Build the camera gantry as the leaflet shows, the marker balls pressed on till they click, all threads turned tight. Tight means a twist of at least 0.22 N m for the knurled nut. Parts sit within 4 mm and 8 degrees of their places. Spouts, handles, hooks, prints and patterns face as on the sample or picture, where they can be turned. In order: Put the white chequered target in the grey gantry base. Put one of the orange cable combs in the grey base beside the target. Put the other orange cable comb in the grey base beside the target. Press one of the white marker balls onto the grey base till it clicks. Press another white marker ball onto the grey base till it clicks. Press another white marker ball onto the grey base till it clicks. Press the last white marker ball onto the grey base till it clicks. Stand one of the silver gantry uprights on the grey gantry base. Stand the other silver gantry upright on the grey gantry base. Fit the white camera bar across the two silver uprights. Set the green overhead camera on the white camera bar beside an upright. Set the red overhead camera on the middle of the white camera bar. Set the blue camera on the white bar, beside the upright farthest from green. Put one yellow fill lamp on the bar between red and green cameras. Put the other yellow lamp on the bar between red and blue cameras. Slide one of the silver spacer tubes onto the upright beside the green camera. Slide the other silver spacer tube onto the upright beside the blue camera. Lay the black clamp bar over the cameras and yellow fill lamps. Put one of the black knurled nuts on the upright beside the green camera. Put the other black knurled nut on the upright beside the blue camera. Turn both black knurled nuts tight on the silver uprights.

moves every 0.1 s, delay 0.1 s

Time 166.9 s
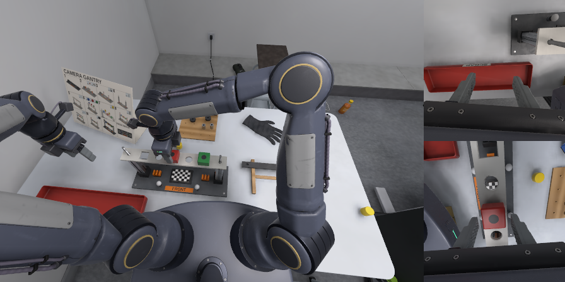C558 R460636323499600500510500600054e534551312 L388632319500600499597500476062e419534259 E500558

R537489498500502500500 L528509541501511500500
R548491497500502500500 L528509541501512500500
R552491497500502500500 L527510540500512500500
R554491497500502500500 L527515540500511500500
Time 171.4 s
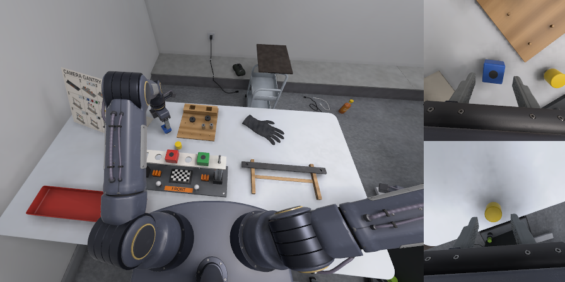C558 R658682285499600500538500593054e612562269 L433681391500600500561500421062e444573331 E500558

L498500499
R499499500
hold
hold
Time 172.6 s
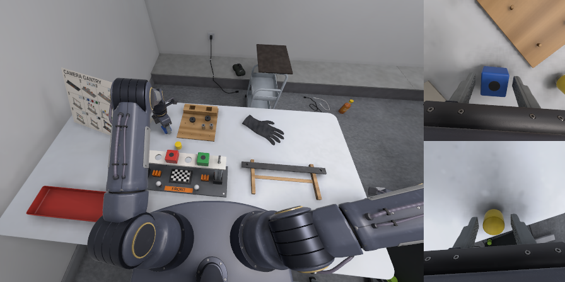C558 R658692284500600500538500593054e616569270 L432692391500600499558500419062e444580334 E500558

hold
hold
R499499499500500500466 L499499499500500500466
hold
hold
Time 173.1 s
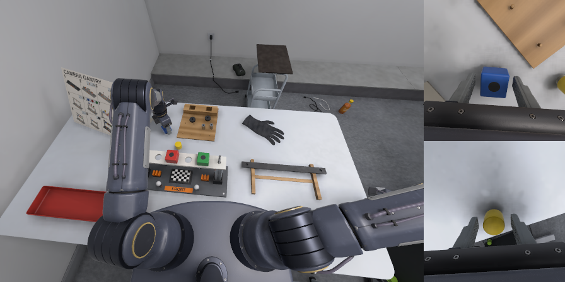C558 R658692284500600500538500593054e616569270 L432692391500600500558500419062e444581335 E500558

hold
hold
hold
hold
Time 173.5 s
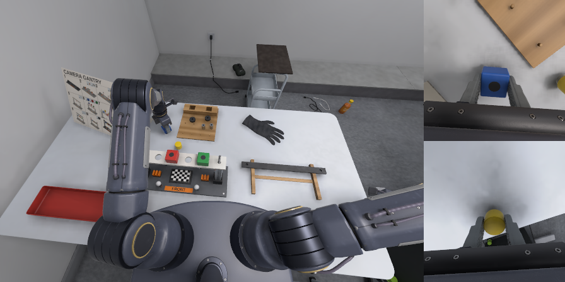C558 R658692284500600500538500593032e616569270 L432692391500600500558500419042e444581335 E500558

hold
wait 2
R499491499 L499489495501499500500
R499481499 L499477489501497500500
R499472499501500499500 L498467479500493499500
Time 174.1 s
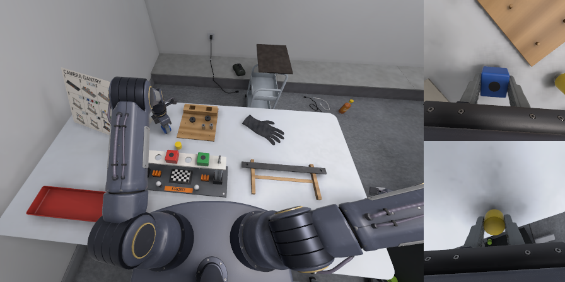C558 R658690284500600500538500593032e616568270 L432689390500600501559501420042e444579333 E500558

R499470499 L498462470499489499500
R499474499 L498458466500487500500
R500481500 L498457465500487500500
R500491500 L498459465499487500500
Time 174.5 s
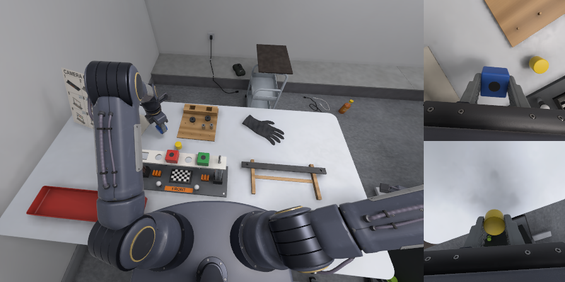C558 R658679284501600500538499593032e611560268 L432673377500600501572501430042e445562324 E500558

R499496500 L498459465499487500500e505466464
L498458465499488500500e505468461
L497458465499487500500e501470459
L497458465500487500500e498472457
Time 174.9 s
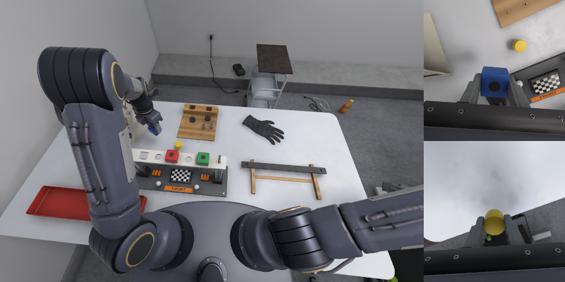C558 R658677285501600500538499593032e609559268 L431655363500600501584500445042e446546307 E500558

L497458464500487500500
L497460463499487500500
L497466461499486500500
L497478458499485500500
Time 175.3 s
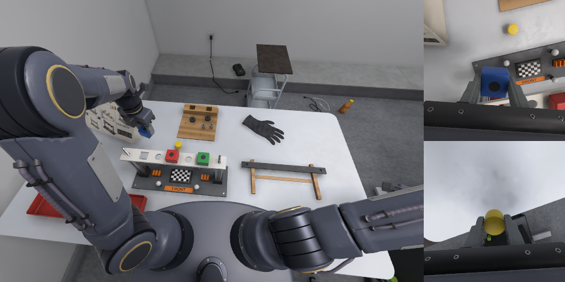C558 R658677285501600500538499593032e609559268 L431638347501600501593500463042e443534287 E500558

L497488455500483500500
L497497459500484500500e476496459
L497502465499486500500e475500468
L498508479499492500500e488501486
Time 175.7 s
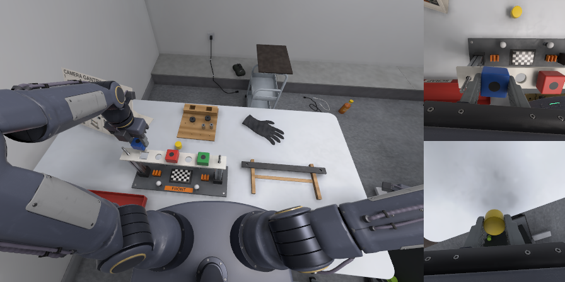C558 R658677285501600500538499593032e610559269 L430634330501600501599499485042e434530267 E500558

L498512490e502500501
L499508497e507499506
Le503499503
L499500499
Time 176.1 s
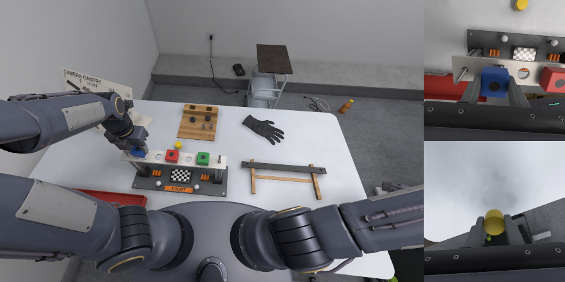C558 R658677285501600500538499593032e609559268 L430637326501600500600499490042e431530264 E500558

hold
L499500500500499500500
L500501500500499501500
L500504500
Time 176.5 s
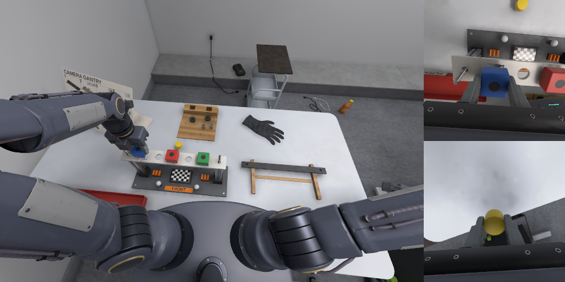C558 R658677285501600500538499593032e610559268 L430638326501600500600499491042e432530265 E500558

L500505499
L499505499
L499505499
L499505499
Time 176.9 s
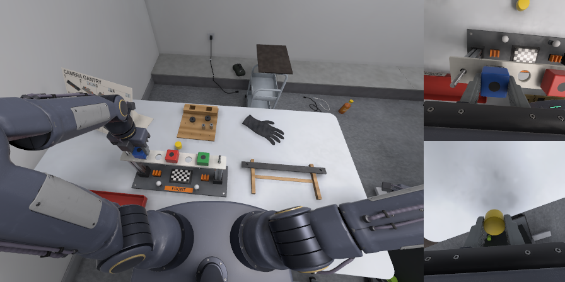C558 R658677285501600500538499593032e610559268 L430640326500600500600500491042e434530267 E500558

L499505499
L499505500
L499505500
L499505499
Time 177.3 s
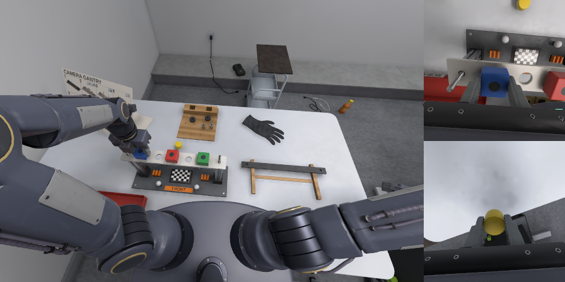C558 R658677285501600500538499593032e610559268 L430643326500600500600500491042e436530269 E500558

L499505499
L499505499
L499500499500500500500
hold
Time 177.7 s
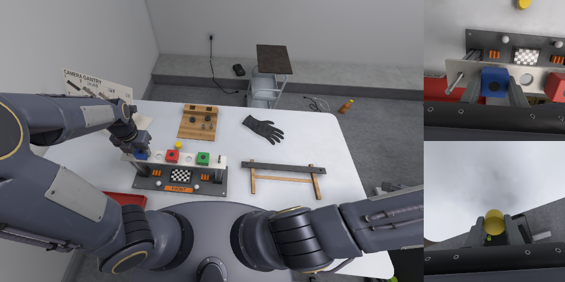C558 R658678285501600500538499593032e609559269 L430644326500600500600500491042e437530271 E500558

hold
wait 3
L499500499500500500513
hold
L499501499
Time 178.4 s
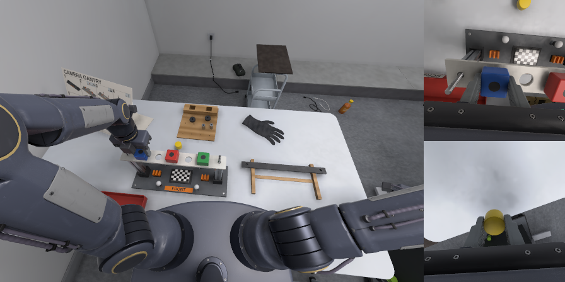C558 R658677285501600500538499593032e610559268 L430643326500600500600500491043e437530270 E500558

hold
hold
L499499499
L499497499
L499487499
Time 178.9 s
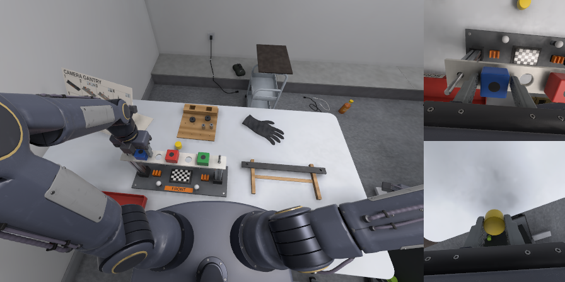C558 R658677285501600500538499593032e610559268 L430644326500600500600500491055e437530270 E500558

L499476500
L500473502500501500500
L503476507500503500500
L510485519500508500500
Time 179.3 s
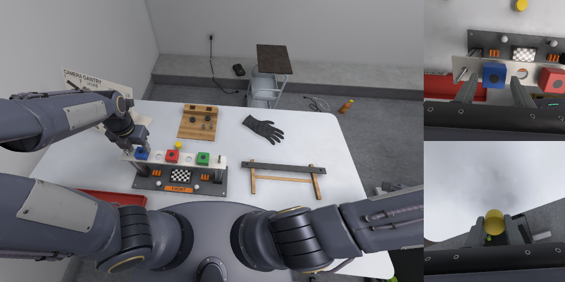C558 R658677285501600500538499593032e610559268 L431635327500600500600500490055e431530264 E500558

L517494531500513500500
L520509535500515501500
L519521534500515500500
L518533532500514499500
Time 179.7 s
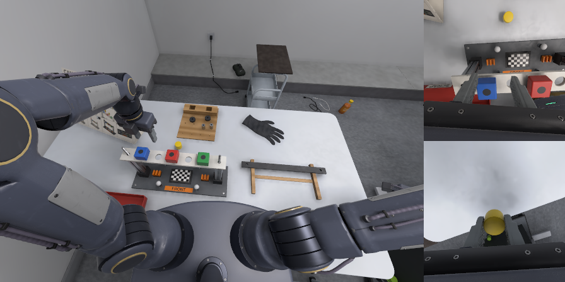C558 R658677285501600500538499593032e609559268 L437633338499600500597501474055e441531273 E500558

L516540529500513499500
L515542528501512500500
L514543527501512500500e518524544
L513546525501512500500e515527544
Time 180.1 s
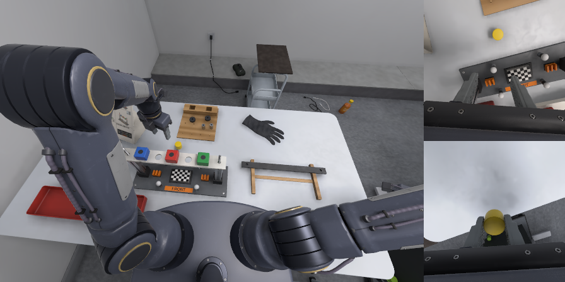C558 R658677285501600500538499593032e609559268 L445649351499600499589500455055e451538294 E500558

L511546521501510499500e510528540
L509548516501507499500
L506545512501505500500
L504536508501503500500
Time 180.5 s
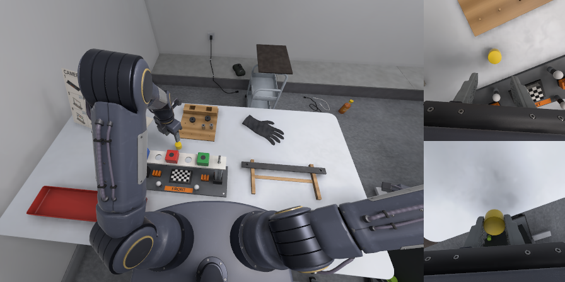C558 R658678285501600500538499593032e609559268 L450670361500600499582500442055e456551312 E500558

L502525504501502500500
L500511502
L500503500
hold
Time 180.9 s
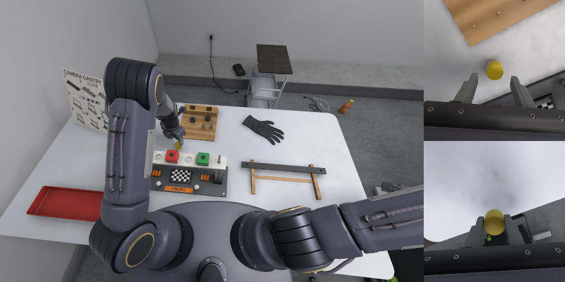C558 R658678285501600500538499593032e610559268 L452681364499600500580500440055e458558320 E500558

hold
L499506499
L499514499500500499500
L499519499
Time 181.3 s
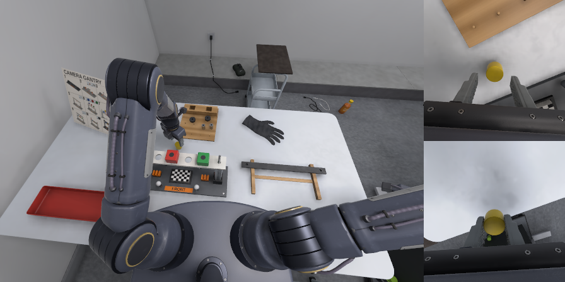C558 R658678285501600500538499593032e609559268 L452684364500600500580500440055e457559320 E500558

L500518499
L500516499
L499513499
L499507499
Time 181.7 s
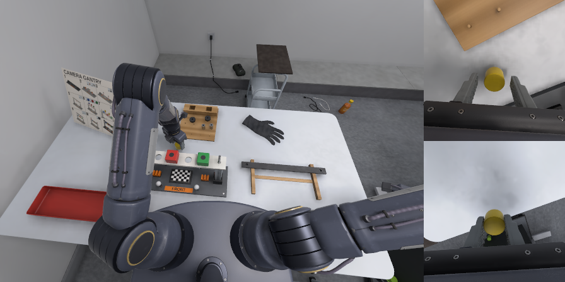C558 R658678285501600500538499593032e609559268 L452691364500600500580500440055e457564324 E500558

hold
hold
L499499499500500500466
hold
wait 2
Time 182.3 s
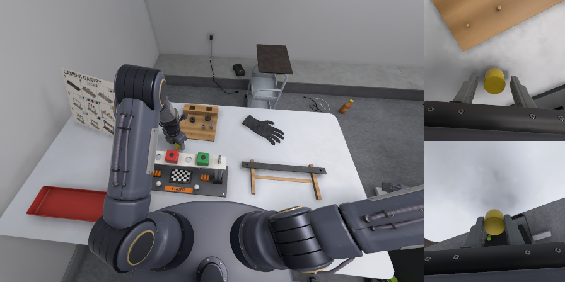C558 R658678285501600500538499593032e609559268 L452692364500600500580500440048e457566325 E500558

hold
hold
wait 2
R489494502 L498489499
R477488506 L495477498
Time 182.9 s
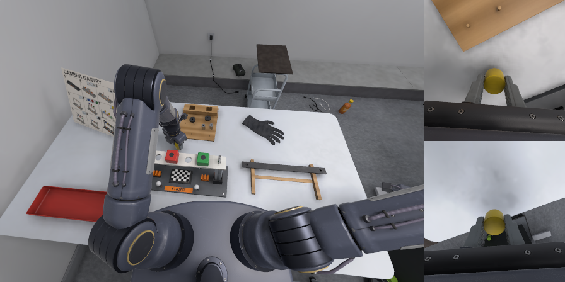C558 R658678285501600500538499593032e609559268 L452692364500600500580500440032e457566325 E500558

R465482509 L488466496
R457479511 L483458495
R454477512 L481455494e490472474
R454478512500500501500 L479456494e490475474
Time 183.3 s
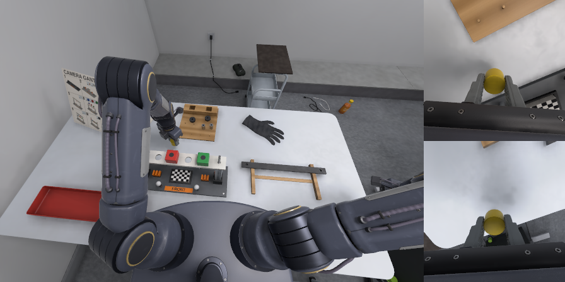C558 R644671289501600500538499593032e600550268 L447679363500600500580500440032e453556318 E500558

R452478513 L474460492e485478476
R453478513 L468467491e481482480
R453478514 L460476489e478487484
R453479514 L455485487e476492488
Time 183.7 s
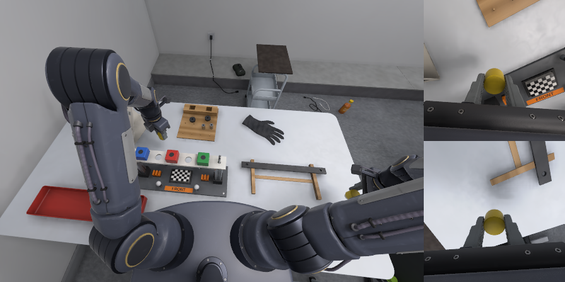C558 R624661294501600500538499593032e587540265 L436661360500600500580500439032e447545307 E500558

R452479515 L452493486e474497492
R453479515 L452500487e475500496
R454480516 L452505487500500500500e476503500
R453480516 L451507487e476505501
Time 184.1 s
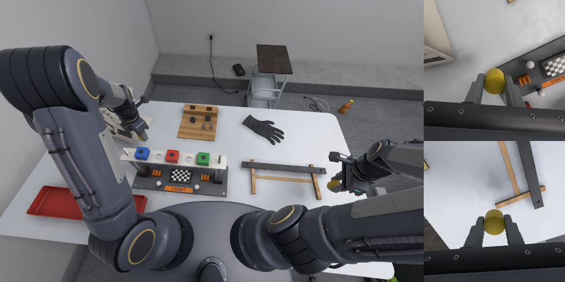C558 R604652301501600500538499593032e576534258 L417658354500600500580500439032e436543303 E500558

R453480515 L454507487e477506502
R453480515 L459506488e479506502
R453481514 L468505491e484506502
R453482513 L478504493
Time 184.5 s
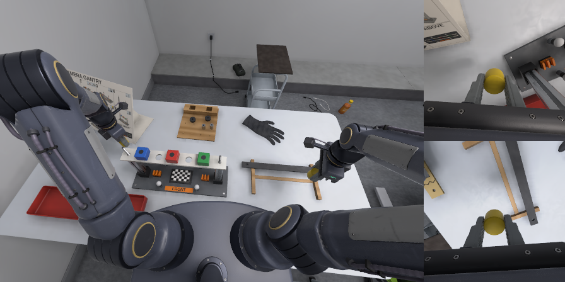C558 R583644308501600500538499593032e571533251 L397661349501600500580499440032e426546304 E500558

R452482512 L490501496
R451482511
R451483509 L500499499
R450483509
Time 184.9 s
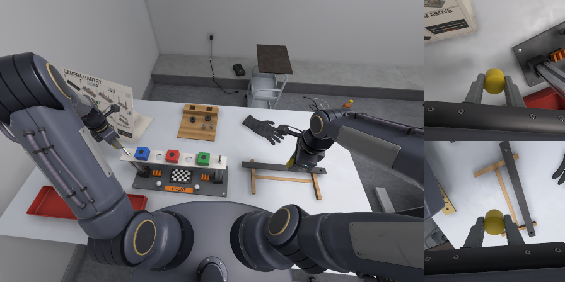C558 R563636313501600500538499593032e571533249 L391662347500600500580500440032e423547304 E500558

R450483509
R449483509
R450483509
R450483509
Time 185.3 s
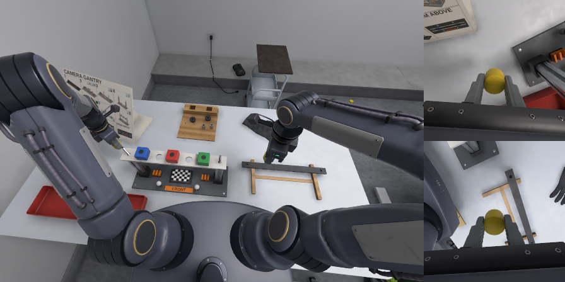C558 R541629317501600500538499593032e575534257 L391662347500600500580500440032e423547304 E500558

R450483507
R449484504
R449489502
R448495501
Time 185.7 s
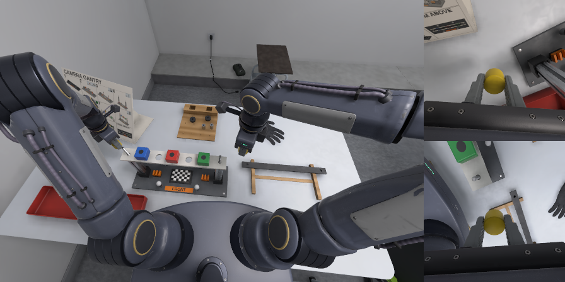C558 R519621320501600500538499593032e577536274 L391662347500600500580500440032e423547304 E500558

R447499501e477511550
R448500501
R448505501
R449510501500500501500
